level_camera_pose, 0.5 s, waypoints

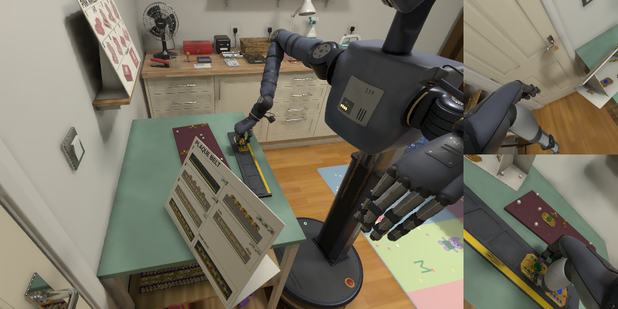R 73 678 938, 0 100 0, -93 0 -37, 8, tips 15 31 124, 16 63 125, 6 45 62, -10 42 56, -22 42 50. L 258 292 242, 0 100 0, 93 0 37, 96, tips 15 12 123, 21 -106 124, 4 -106 125, -13 -107 122, -28 -104 102. Base. Camera 718, 2 62 78, 100 -3 0
R518670484500600500407500463008t500500500i500500500m500500500r500500500l500500500 L564573310500600500593500537096t500500500i500500500m500500500r500500500l500500500 B500500500

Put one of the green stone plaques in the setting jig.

R518672484500600500407500464000t501511497i502489497
